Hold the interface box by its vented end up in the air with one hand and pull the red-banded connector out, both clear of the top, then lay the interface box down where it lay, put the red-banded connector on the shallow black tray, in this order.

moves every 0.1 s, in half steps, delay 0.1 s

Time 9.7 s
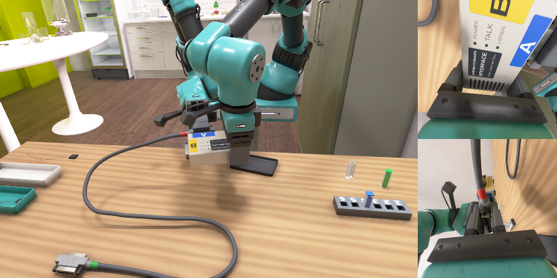C528 R490577392513515402499599515016 L509582381498599516490484598075

R495492541 L500498497
R494492543
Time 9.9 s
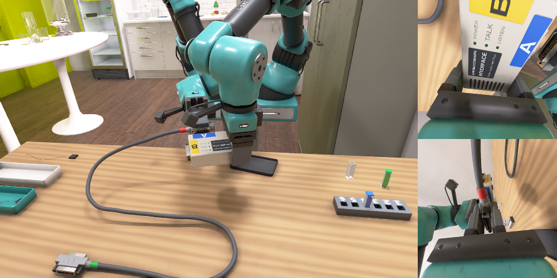C528 R490576396513516402499599516016 L509581380497599515486484598075

R495492539
R496496529
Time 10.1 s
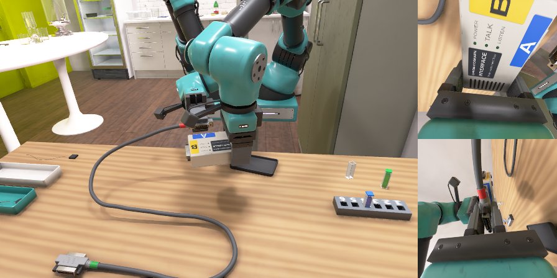C528 R489575402513516402499599516016 L509582380497599516486484598075

R498498514
hold
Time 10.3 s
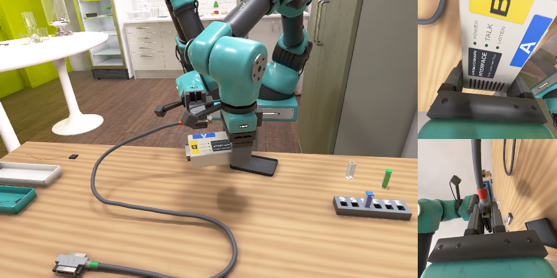C528 R489575404513516402499599516016 L509582380497599516487484598075

hold
hold
